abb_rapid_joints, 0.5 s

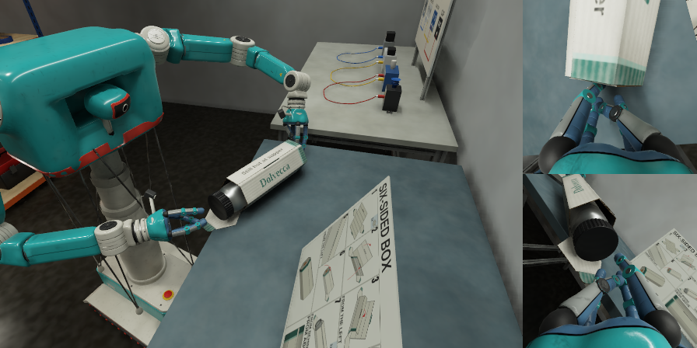R joints 6 22 -33 103 94 -12 18, 457 -59 847, 67 75 1, 75 -67 -1, 0, tips 0 19 113, 18 0 131, 0 23 130, -18 0 131. L joints 50 67 -53 81 -77 62 -126, 540 353 862, 21 -44 -87, -80 -59 11, 0, tips 0 -20 112, 17 0 130, 0 -25 131, -18 0 131. Torso joints 427. Base. Camera 909 -472 1430, -42 68 -60, 86 51 -2
T_ROB_R: MoveAbsJ [6.2,22.2,-33.0,103.1,94.1,-11.6,17.6], vmax, fine, tool0;
T_ROB_R: g_MoveTo 0.0;
T_ROB_R: Set_thumb [0.0,18.7,113.4];
T_ROB_R: Set_index [18.0,0.0,130.7];
T_ROB_R: Set_middle [0.0,23.0,130.4];
T_ROB_R: Set_ring [-18.0,0.0,130.8];
T_ROB_L: MoveAbsJ [50.5,67.1,-53.0,81.4,-77.5,61.6,-126.4], vmax, fine, tool0;
T_ROB_L: g_MoveTo 0.0;
T_ROB_L: Set_thumb [0.0,-20.2,112.5];
T_ROB_L: Set_index [17.4,0.0,130.0];
T_ROB_L: Set_middle [0.0,-24.8,131.1];
T_ROB_L: Set_ring [-17.9,0.0,130.7];
Set_torso [426.8];
Set_base [0.0,0.0,0.0];

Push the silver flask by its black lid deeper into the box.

T_ROB_R: MoveAbsJ [0.7,14.0,-24.2,95.7,106.3,-23.3,-3.8], vmax, fine, tool0;
T_ROB_R: Set_thumb [0.0,21.9,111.4];
T_ROB_R: Set_index [17.7,0.0,130.2];
T_ROB_R: Set_middle [0.0,19.4,129.7];
T_ROB_R: Set_ring [-18.6,0.0,130.2];
T_ROB_L: MoveAbsJ [50.5,67.1,-53.0,81.5,-77.5,61.6,-126.3], vmax, fine, tool0;
T_ROB_L: Set_thumb [0.0,-21.6,110.7];
T_ROB_L: Set_index [16.0,0.0,129.8];
T_ROB_L: Set_middle [0.0,-21.8,130.0];
T_ROB_L: Set_ring [-18.7,0.0,130.7];
Set_base [0.2,0.0,0.0];
